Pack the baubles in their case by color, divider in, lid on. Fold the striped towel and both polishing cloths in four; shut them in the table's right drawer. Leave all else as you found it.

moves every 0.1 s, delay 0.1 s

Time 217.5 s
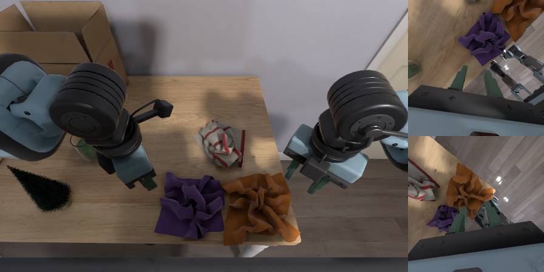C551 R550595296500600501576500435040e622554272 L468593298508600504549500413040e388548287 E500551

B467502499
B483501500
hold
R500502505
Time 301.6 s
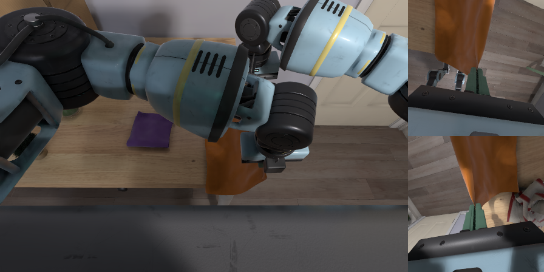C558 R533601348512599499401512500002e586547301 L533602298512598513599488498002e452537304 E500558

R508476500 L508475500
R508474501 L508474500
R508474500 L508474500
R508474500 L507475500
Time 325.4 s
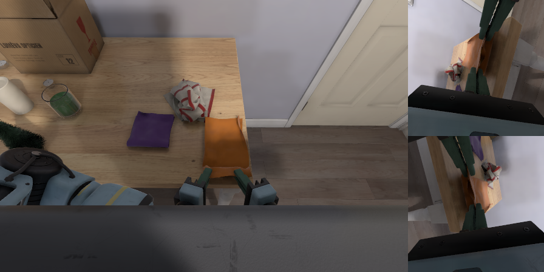C558 R522625304466541585500410543003e616593250 L501626305535541584500590457003e412587285 E500558

R500476524486500500500 L500476523486500500500
R500475524486500500500 L499475523486500500500
R500475523485500500500e499475532 L499474523486500501500
R500476522486501500500e498474532 L500475522486500501500
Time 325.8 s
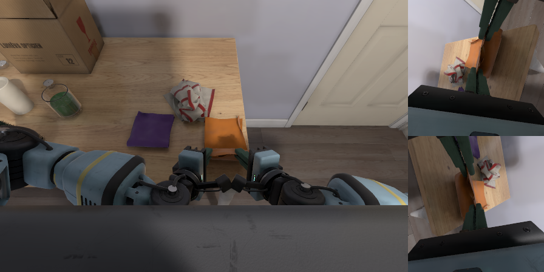C558 R522614315466557574500421561003e617584263 L501616315535557574500579439003e408576291 E500558

R500476522487501500500e497476527 L500476521487500500500
R500478521488500499500 L500478520488500500500
R500479519489500499500 L500479519489500500500
R500480518489500500500 L500479519489500500500
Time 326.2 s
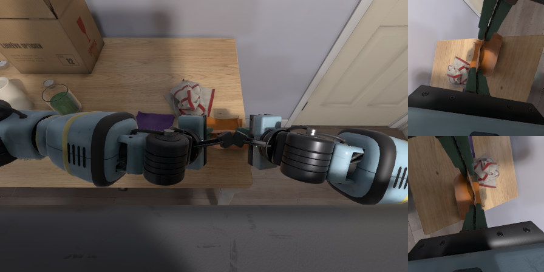C558 R522604324467570564500433574003e615574273 L501606324535570563500567426003e406565296 E500558

R500479518489500500500 L499479518490500500500e498475508
R500479517489500500500 L499479517490500500500
R500479515489500500500 L499479515489500500500
R500478514490500500500 L500479513489500500500
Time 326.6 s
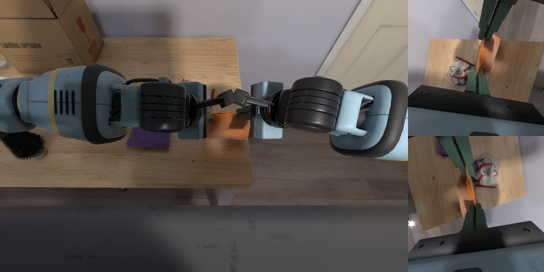C558 R522595331466579551500446584003e612566281 L501596331535579551500555416003e405554299 E500558

R500477512490500500500 L500478512490500500500
R500476511490500500500 L499476511491500500500
R498476510491500500500 L498475510491500500500
R497475509491500500500 L497475509491500501500
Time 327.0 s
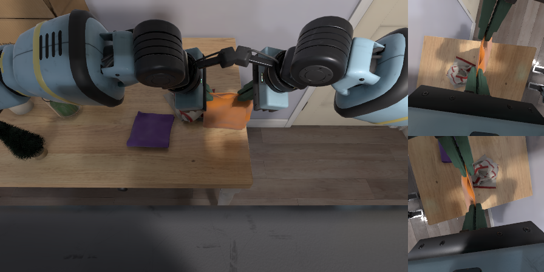C558 R521585336466585539500458591003e608559287 L500586336535585539500542409003e407547300 E500558

R496475507491501500500 L496475506491500501500
R495475504491501500500e487481513 L494475503490500500500
R491475499492500499500 L490475499491500500500
R485475496493500499500 L485475497493500500500
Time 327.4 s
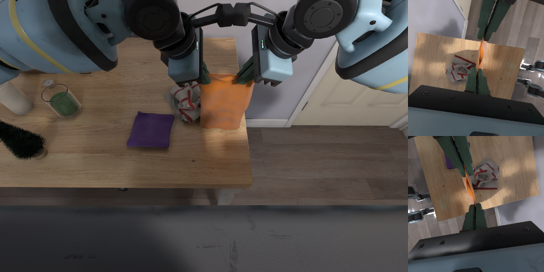C558 R519574337466590528500470596003e603552293 L498575337534590527499529404003e407541301 E500558

R480479494493500500500 L479479495493500500500
R475483494493500500500 L474483494493500500500
R471490495495500500500 L471490495495500500500e477494490
R469496497497500500500 L468496497497500500500
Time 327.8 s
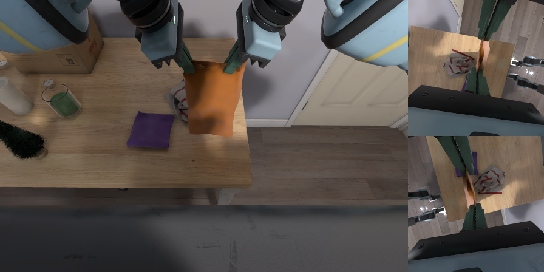C558 R508566335466592519500479598003e592547299 L487567335535592519500521402003e400538298 E500558

R465499497497500500500 L464499497497500500500
R462499497 L462499497497500501500
R462499497498500500500 L461499498497500501500
R463499498498500500500 L462500498
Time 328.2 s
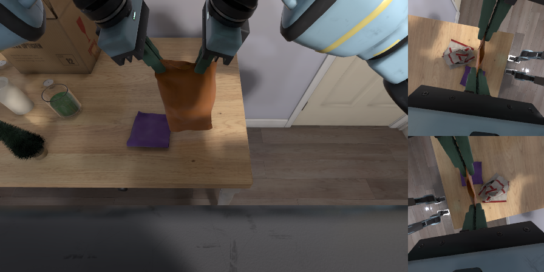C558 R492566334466593516500483599003e578545303 L471567334534593516499517401003e388538292 E500558

R464501498 L463501499498500500500
R465502498e470494504 L464502499e477500481
R466503499499501500500e471494502 L465504499e478499480
R467504499 L466504499499500500500
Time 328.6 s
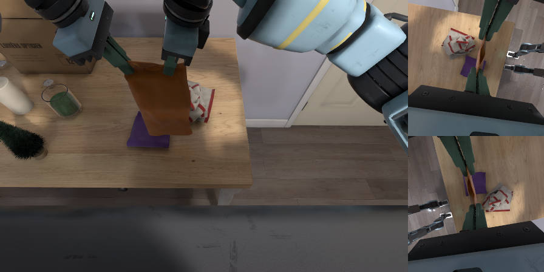C558 R477566333466593514500485599003e564543305 L456568333535593514499515401003e377539283 E500558

R472505499 L471505499
R477505499 L476505499
R484504500 L483503500
R489504500 L488503500
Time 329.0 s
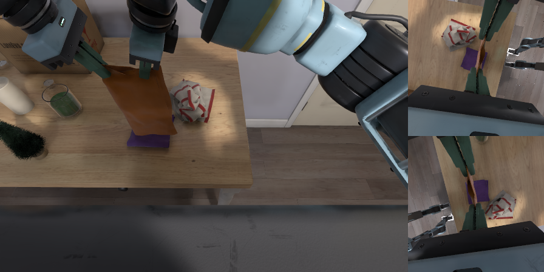C558 R466568333466593514501486599003e554543305 L445570333535593513499515401003e372540277 E500558

R493503501 L492503500
R495503501 L494502500
L496501500
hold
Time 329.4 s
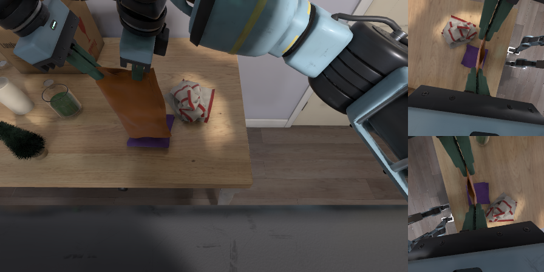C558 R463570333466593514501486599003e551543305 L442571333535593513499515401003e370541275 E500558

L500500500
hold
hold
hold
hold
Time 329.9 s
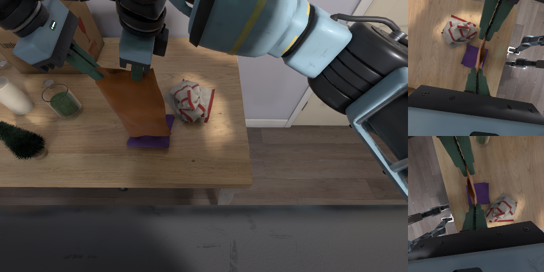C558 R463570333466593514501486599003e551543305 L442571333535593513499515401003e370541275 E500558

hold
hold
hold
R500501499499500500500 L500501499
R499507494498500500500 L498507494498500500500
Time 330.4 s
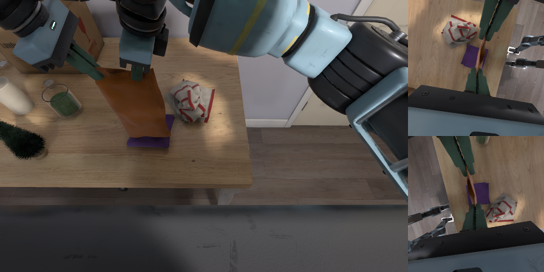C558 R463570333466593513501486599003e551543305 L442571333535593513499515401003e370541275 E500558

R498513489498500500500 L497513489
R499513485498500500500 L498513485497500500500
R500509483498500500500 L499509483497500501500
R501508483497500500500 L500507483497500501500
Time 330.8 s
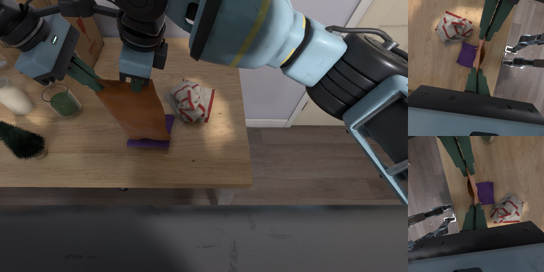C558 R462575327466593511501489599003e552547304 L442576327534593510499511401003e368543272 E500558

R501507483497499499500 L499507483497500500500
R500506483497500499500 L499507483
R500507483497500500500 L499507483498500500500
R501507484 L500507484497500500500
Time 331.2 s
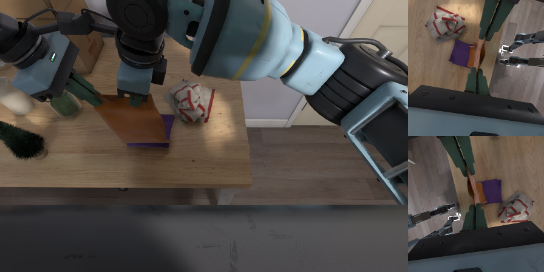C558 R462578320466594507500493600003e553550304 L442579320534594507499508400003e365544268 E500558

R501508485497500500500e503504500 L500508485497500500500
R501510484496500499500 L499510485497500500500e495499492
R500512484496500500500 L499513484496500500500
R500515484497500500500 L499514485496500500500
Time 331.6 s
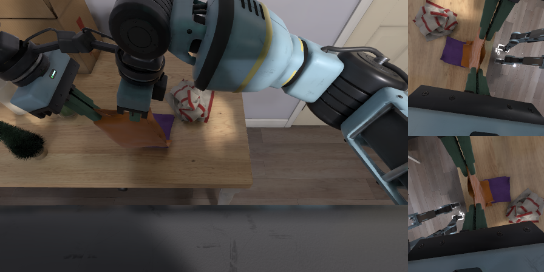C558 R462582313466594503501497600003e554553304 L442583313535594503499503400003e363544265 E500558

R501516485497500500500 L500516485496500500500
R501515485496500499500 L500515485497500501500
R501515484496500499500 L499515485497500501500
R500516484497500500500 L499515485497500500500
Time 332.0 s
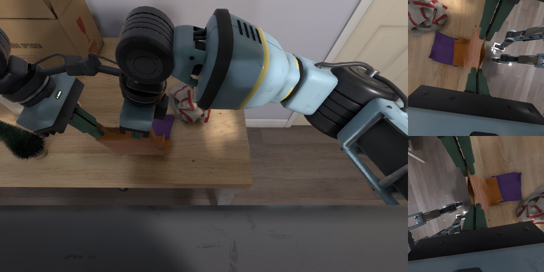C558 R462589306466594498501502600003e555558302 L442590306534594498499498400003e362546262 E500558

R500516485497500500500 L499515485497500500500
R501515485497500500500 L499515485496500500500
R501515485497500500500 L499516485496500500500
R501515485497500500500 L500516485497500500500
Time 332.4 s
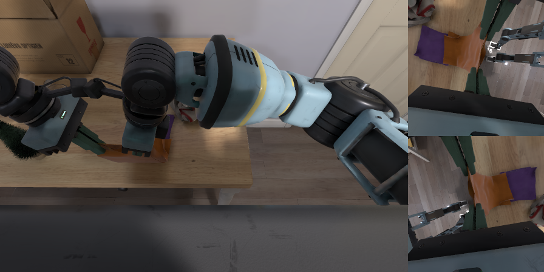C558 R462595299465594495501506600003e555564301 L442597299535594493499493400003e360548259 E500558

R501515485497500500500 L499515485498500500500
R501515484497500499500 L499515484498500500500
R501515485497500499500 L499515485498500500500
R500515485 L499515485497500501500
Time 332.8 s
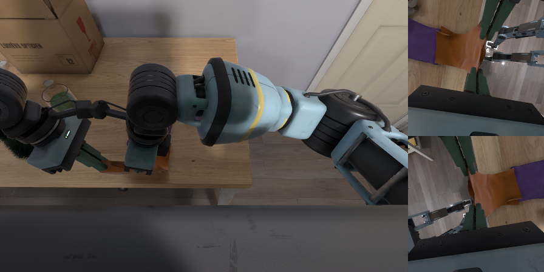C558 R462602293466594491501510599003e556569299 L442603293535593491499490400003e359549255 E500558

R501515485498500500500 L499514486497500501500
R501509490 L499509491
hold
hold
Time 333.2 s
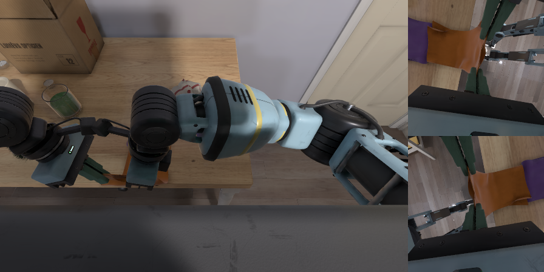C558 R462606288466593489501512599003e556572298 L442607288534593488499488401003e358550254 E500558

hold
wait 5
R501501495497500500500 L499501495498500500500
R501502489495500500500 L499502489495500500500
R501503486494500500500 L499503486494500500500
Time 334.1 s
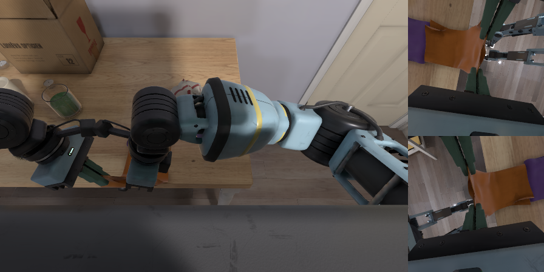C558 R462606286465593486501516599003e556573297 L442608286535593485499485401003e358550253 E500558

R500502486495499499500 L499503487494500501500
R500501492497499499500 L499502492
hold
R501500500499500500500
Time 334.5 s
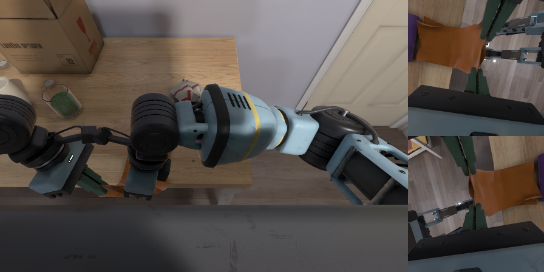C558 R462607282466592481500520598003e555574296 L441609282534592481499480402003e358551253 E500558

hold
hold
hold
R501500507 L500500507
R501501514 L500500514e503499509
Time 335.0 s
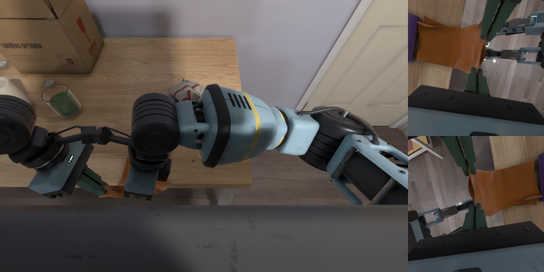C558 R462607282466592480500521598003e556574296 L441609283534592481499480402003e358551253 E500558

R502501518 L500500518
R502501520 L500501520
R501503522499500500500 L500503521498500500500
R501505523497500500500 L500505523497500500500
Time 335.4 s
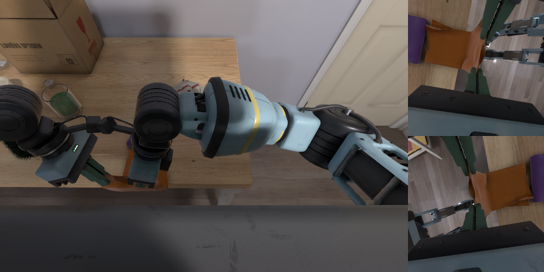C558 R463608290466592480500521598003e556573297 L442609290534592480499479402003e361552259 E500558

R502508523497500500500 L501508524497500500500
R502510523497500499500 L501509523497500500500
R502510520496500499500e498498501 L501510520497500500500
R501509517496500500500e498498501 L500510517496500501500
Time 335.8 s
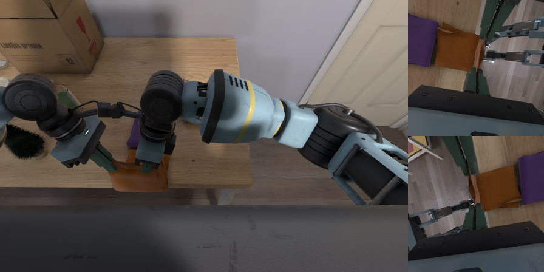C558 R463611299466591475500526596003e556573297 L442612299535590475499474403003e365555265 E500558

R501510515497501500500 L500510515496500501500
R502511514497500500500 L500511514496500500500
R502512513496500500500 L501512513496500500500
R501513514496500500500 L500513513496500500500
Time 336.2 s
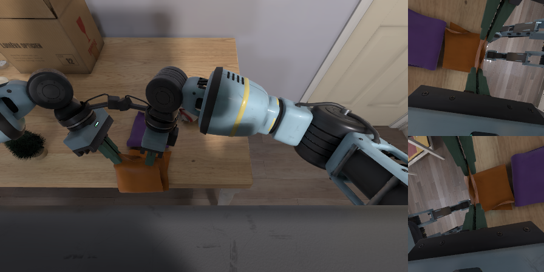C558 R463616305466589470500531595003e554574296 L443617306534589470499468405003e370558270 E500558

R501516515495500500500 L500516515495500501500
R501518516494500500500 L500518516494500501500
R502519516493500499500 L501519515494500500500e516507515
R501518515493500499500 L500518514494500500500
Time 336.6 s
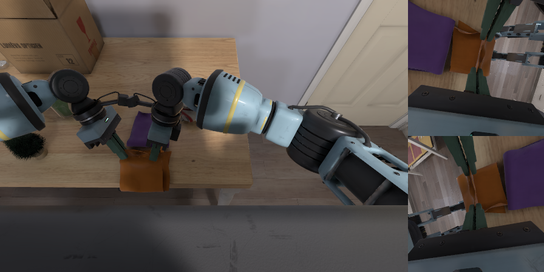C558 R464623312465586463500540592003e549576295 L443624312534586462499460408003e376562276 E500558

R501517512494500500500 L500517512494500500500
R501516510496500500500 L500516509495500500500
R501514508496500500500 L500514507496500501500
R501512506496500500500 L499511506496500501500
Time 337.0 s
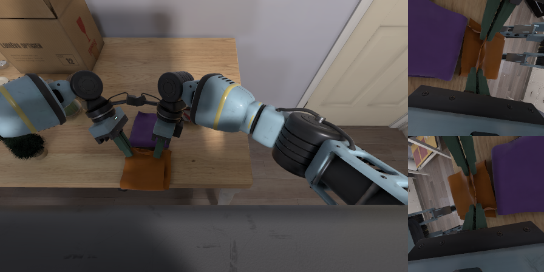C558 R464630316466583456500547588003e542576293 L443632317534583455499453412003e383566281 E500558

R500508503 L499507503
R500503501499500499500
hold
hold
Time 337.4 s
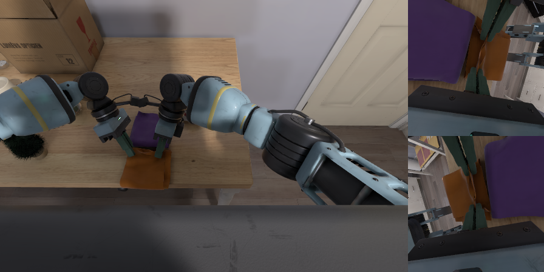C558 R464633318466581453500550587003e539575293 L443634318534582453499450413003e385567282 E500558

R501500501 L500500501
R501500502500500500514 L500500502500500500514
R500500503501500500506 L499499503501500500506
R499499504502500500512 L500498504502500500506
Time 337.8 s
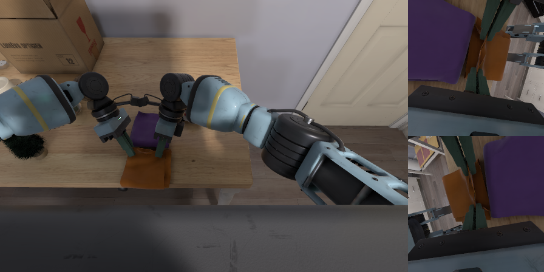C558 R464633318466581453500550587011e539575293 L443634318534582453500450413016e385567282 E500558

R499497504503500500500 L500497504502500500500
R500496504503500500507 L500496504502500500500
R500496506504500500500 L500496506504500500500
R500496508506500500500 L501495508506500500503
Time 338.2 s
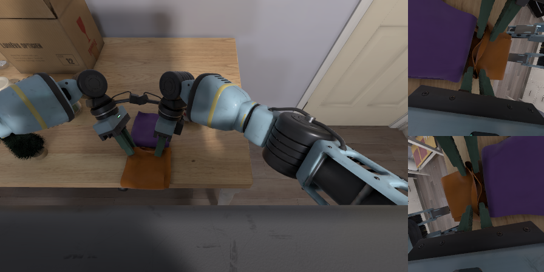C558 R464632320466583457500546589016e540574294 L443633320534583456500454411015e384566282 E500558

R500495508507500500500 L500495508507500500500
R500493508507500500506 L500494508507500500504
R500490508509500501500 L500491508509500500500
R500488508510500501504 L500487508511500500504
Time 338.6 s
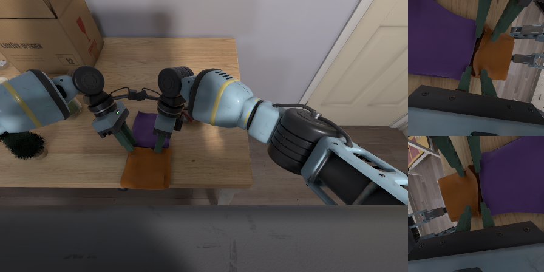C558 R464629323466588466500536593022e544573295 L443630324534587465499463407022e382564281 E500558

R500484507511500500500 L500483507511500500500
R500482507511500500500e512489507 L500482506510500499500
R500488504507500500500e508491505 L500488504507500499500
Re502497502
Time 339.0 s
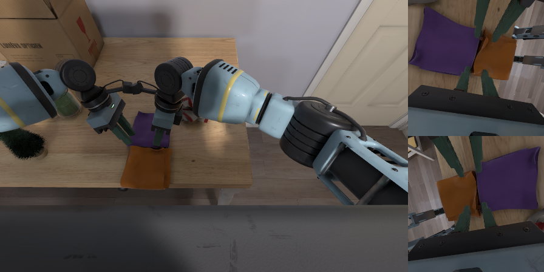C558 R464622327466592481501521598026e549570298 L443624327534592480499479402026e378561279 E500558

hold
hold
R513485510505500500503 L507484511505500500503
R525471520511500500506 L515470520511500500506
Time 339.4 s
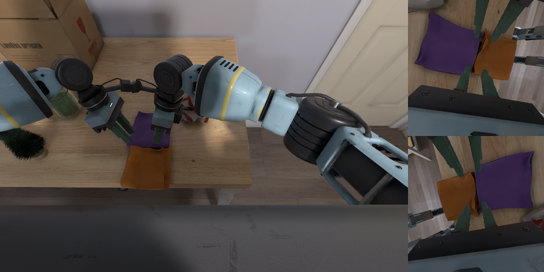C558 R465622327466592482500520598026e551569298 L443623327534592481499480402026e378560279 E500558

R531469524514500500500 L519469523514500500500e503486509
R529477522513500500500 L518478521513499501500
R527485522508501498500 L516485520508494502500
R526491521502503497500 L515491519502489503500
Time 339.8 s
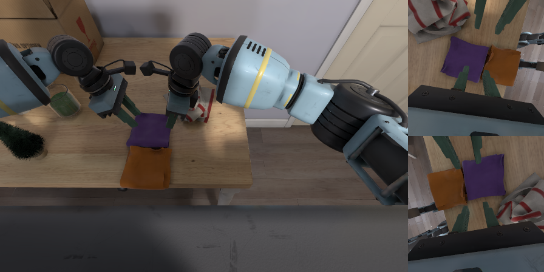C558 R477609337466594500501500600032e564563301 L451611337533594499501499400032e380555283 E500558

R527496520499504496500 L515495517499487503500
R526497520499504496500 L515495516499487503500
R525496520500505496500 L515496516499486504500
R524496519500505496500e507489502 L515497516499486504500
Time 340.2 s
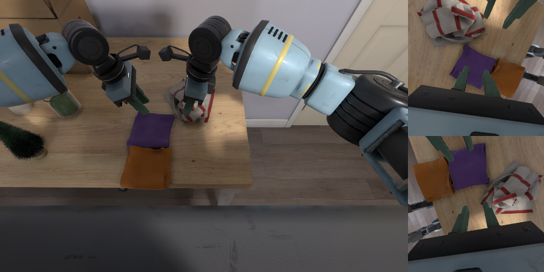C558 R489607345472596501507501600032e568560302 L457608344528596505520499402032e388554289 E500558

R525497519500504496500 L514497515499487504500
R524498520499504496500 L514497514499487504500
R523499519499504496500 L514498514499487503500
R521498519500504496500 L513499513499487503500
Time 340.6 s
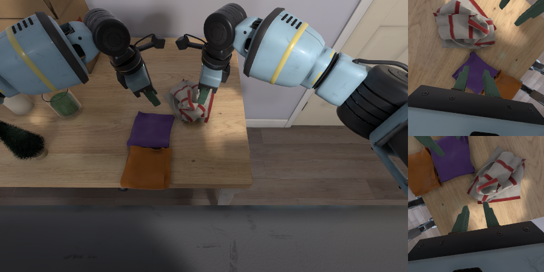C558 R499606354477597502513501599032e570557302 L464607351521597508540499408032e397553295 E500558

R521499519500504496500 L512500512499487504500
R518499517500504496500 L512499510499488504500
R511499511 L508499506500492502500
R504500504
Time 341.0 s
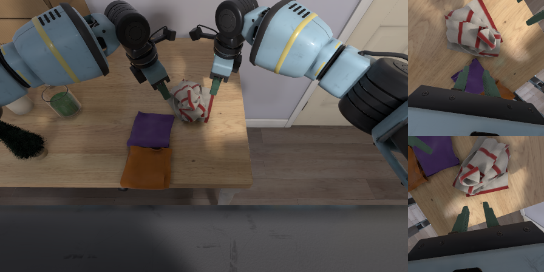C558 R508605361483598503519500598032e569555303 L469607356514598510556500417032e405552299 E500558

hold
hold
hold
hold
